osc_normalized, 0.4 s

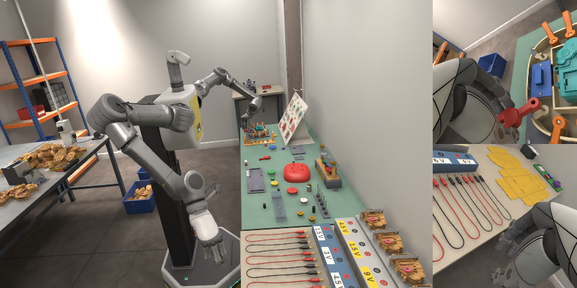R 251 -738 170, 0 0 -100, 43 -90 0, 22, tips 15 31 134, 26 70 136, 7 70 135, -11 43 71. L 366 611 66, -13 -8 -99, 54 -84 -1, 25, tips 15 -27 134, 25 -68 135, 6 -69 135, -12 -47 60. Base. Camera 394 -1376 807, -13 91 -38, 99 8 -15

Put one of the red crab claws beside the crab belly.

[0.000, 0.000, 0.000, 0.000, 0.000, 0.000, 0.56, 0.000, 0.000, 0.000, 0.000, 0.000, 0.000, 0.000, 0.000, 0.000, 0.000, 0.000, 0.000, 0.005, -0.005, -0.010, 0.015, 0.015, -0.014, 0.80, 0.000, 0.000, 0.000, 0.000, 0.000, 0.000, 0.000, 0.000, 0.000, 0.000, 0.000, 0.000, 0.000, 0.000, 0.000]
